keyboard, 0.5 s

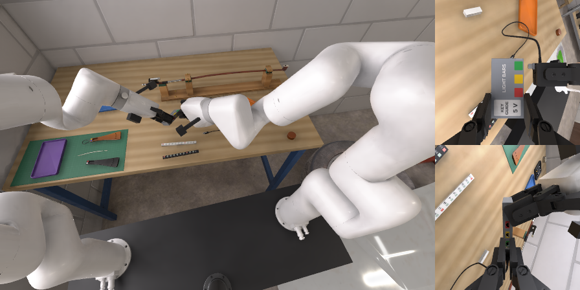R -125 533 474, -70 57 43, -48 -82 30, 5. L -205 552 468, 67 73 10, 69 -58 -43, 43. Camera 692, 0 85 53, 100 0 0

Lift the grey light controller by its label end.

R> a3 f2 w2 x5 L> x10
